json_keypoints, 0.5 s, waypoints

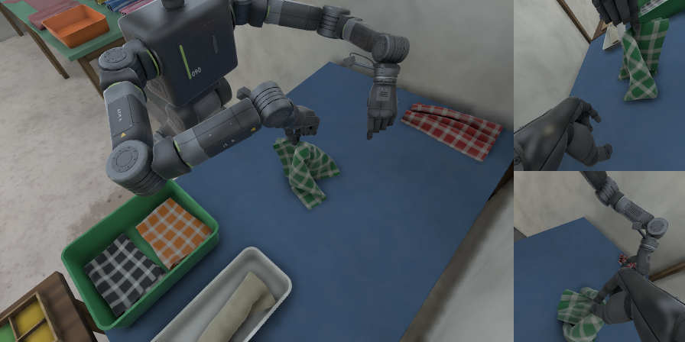R 449 -21 174, 0 -1 -100, 0 100 -1, 0, tips 15 37 125, 17 52 126, 6 45 64, -10 43 57, -22 41 52. L 564 188 107, 0 0 -100, -47 88 0, 27, tips 15 -17 124, 15 -76 125, 6 -43 74, -10 -40 66, -21 -39 60. Base. Camera 778 -454 740, -48 39 -79, 74 66 -12
{"right": {"points": [448.8, -20.5, 293.5, 449.2, -31.4, 173.6, 449.1, -11.4, 173.5], "thumb": [14.6, 37.2, 125.1], "index": [16.5, 51.9, 125.7], "middle": [6.5, 44.6, 64.2], "ring": [-10.1, 42.5, 57.2], "little": [-21.6, 41.1, 52.4]}, "left": {"points": [563.7, 188.3, 227.0, 552.8, 209.1, 107.0, 575.0, 167.3, 107.1], "thumb": [15.4, -17.4, 124.2], "index": [15.3, -76.4, 125.1], "middle": [6.5, -43.2, 74.1], "ring": [-10.0, -40.1, 66.1], "little": [-21.3, -38.7, 59.6]}, "base": [0.0, 0.0, 0.000]}

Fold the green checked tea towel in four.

{"right": {"points": [392.8, -20.9, 220.8, 392.9, -31.9, 100.9, 393.0, -11.7, 100.7], "thumb": [15.7, 48.4, 121.8], "index": [18.0, 42.1, 122.1], "middle": [6.5, 44.6, 64.1], "ring": [-10.2, 42.7, 56.8], "little": [-21.1, 40.3, 52.7]}, "left": {"points": [563.6, 188.4, 226.6, 552.8, 209.0, 106.6, 574.9, 167.4, 106.7], "thumb": [15.3, -17.8, 124.0], "index": [15.4, -76.5, 124.9], "middle": [6.5, -43.2, 74.6], "ring": [-9.6, -40.2, 66.1], "little": [-20.5, -38.8, 59.7]}, "base": [0.0, -0.1, 0.000]}
